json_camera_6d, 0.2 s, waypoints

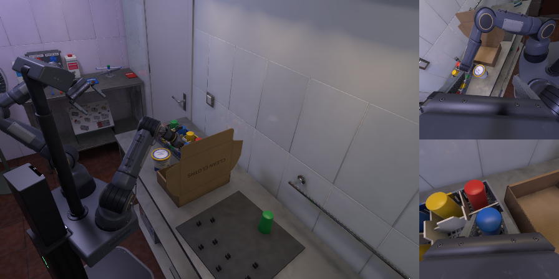R -136 45 1662, 66 43 62, 36 54 -76, 52. L -557 -172 1275, 70 66 27, -54 73 -42, 110. Base. Camera 1982, 6 -82 -57
{"right": {"position": [-0.136, 0.045, 1.662], "rotation": [0.665, -0.719, -0.202, 0.357, 0.544, -0.760], "gripper": 0.052}, "left": {"position": [-0.557, -0.172, 1.275], "rotation": [0.471, -0.150, -0.869, -0.537, 0.734, -0.417], "gripper": 0.110}, "base": [0.000, 0.000, 0.000]}

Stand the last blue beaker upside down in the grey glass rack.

{"right": {"position": [-0.136, 0.045, 1.663], "rotation": [0.667, -0.718, -0.200, 0.357, 0.543, -0.760], "gripper": 0.064}, "left": {"position": [-0.557, -0.172, 1.275], "rotation": [0.471, -0.150, -0.869, -0.537, 0.734, -0.417], "gripper": 0.110}, "base": [0.000, 0.000, 0.000]}
